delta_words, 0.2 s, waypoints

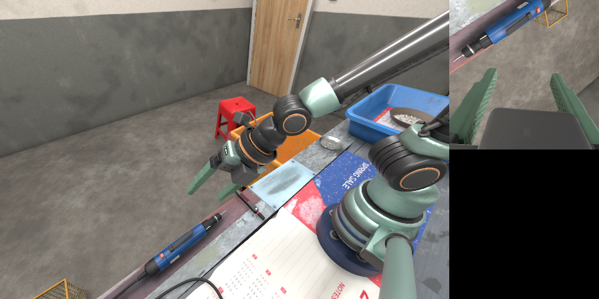R -36 326 241, -56 82 3, -81 -55 -18, 64. Camera 1256, 0 65 76, 100 0 0

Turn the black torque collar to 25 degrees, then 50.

R right 10 down 30 tipnear 8 cw 13 tipright 2
